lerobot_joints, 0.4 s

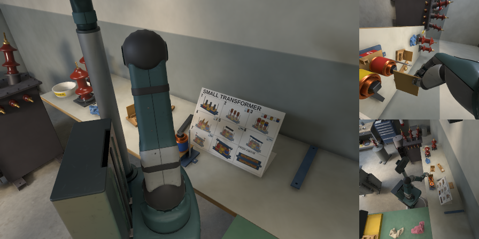R joints -91 11 137 -32 -65, 75 516 236, 53 61 -58, -74 68 4, 0, tips 15 39 124, 20 53 126, 4 53 125. Torso joints 598. Base. Camera 44 -407 814, 13 81 -57, 98 -19 -4
{"j1.pos": -91.0, "j2.pos": 10.8, "j3.pos": 137.4, "j4.pos": -31.9, "j5.pos": -64.9, "grip.pos": 0, "thumb_x.pos": 15.2, "thumb_y.pos": 38.8, "thumb_z.pos": 124.2, "index_x.pos": 20.1, "index_y.pos": 52.5, "index_z.pos": 125.7, "middle_x.pos": 3.5, "middle_y.pos": 52.7, "middle_z.pos": 125.1, "t1.pos": 598.2, "forward.pos": 0.0, "left.pos": 0.0, "turn_left.pos": 0.0}

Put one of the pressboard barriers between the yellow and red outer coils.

{"j1.pos": -91.1, "j2.pos": 14.0, "j3.pos": 138.1, "j4.pos": -35.8, "j5.pos": -64.9, "grip.pos": 0, "thumb_x.pos": 17.0, "thumb_y.pos": 53.4, "thumb_z.pos": 118.6, "index_x.pos": 19.6, "index_y.pos": 39.8, "index_z.pos": 120.6, "middle_x.pos": 4.0, "middle_y.pos": 48.2, "middle_z.pos": 122.9, "t1.pos": 598.2, "forward.pos": -0.1, "left.pos": 0.0, "turn_left.pos": 0.0}
